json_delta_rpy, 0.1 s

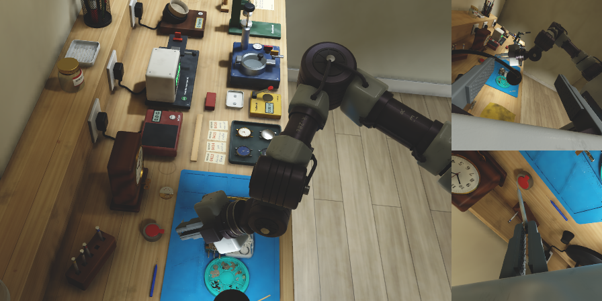R 606 -237 117, 73 -12 -67, -55 49 -68, 7. L 533 129 323, -5 -100 -7, -94 3 34, 104. Camera 542 252 954, -1 -65 -76, -100 -6 7

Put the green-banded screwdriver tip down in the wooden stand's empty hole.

{"right": {"position": {"x": 7.4, "y": 3.0, "z": 0.0}, "rotation": {"roll": 2.9, "pitch": -1.2, "yaw": -2.9}, "grip": 0.00}}
